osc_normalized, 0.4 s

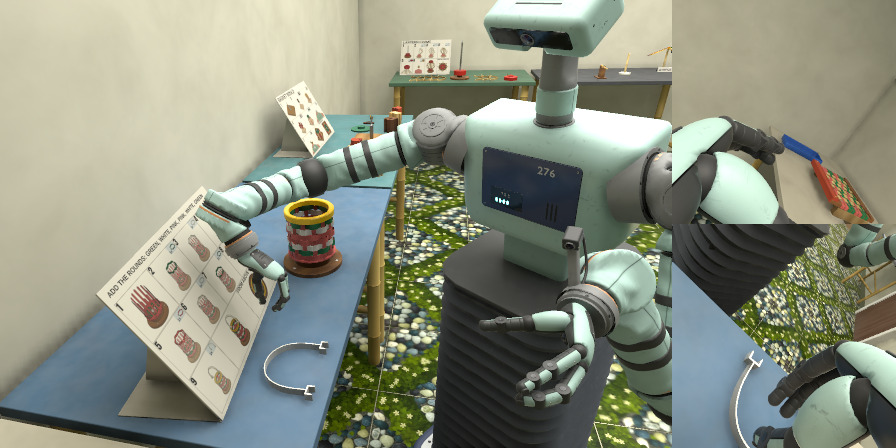R 519 -276 112, 13 -3 -99, -48 87 -9, 19, tips 13 24 104, 18 55 105, 3 55 105. L 503 199 295, 81 -57 -15, -58 -81 -3, 81, tips 13 10 103, 18 -89 104, 3 -89 105. Base. Camera 856 365 641, -56 -69 -46, -76 64 -5

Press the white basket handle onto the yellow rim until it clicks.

[0.254, 0.207, -0.143, -0.021, -0.019, 0.230, 0.53, 0.000, 0.000, 0.000, 0.000, 0.000, 0.000, 0.000, 0.000, 0.000, 0.001, 0.005, -0.001, 0.000, 0.000, 0.000, -1.00, 0.000, 0.000, 0.000, 0.000, 0.000, 0.000, 0.000, 0.000, 0.000, 0.000, 0.000, 0.000]
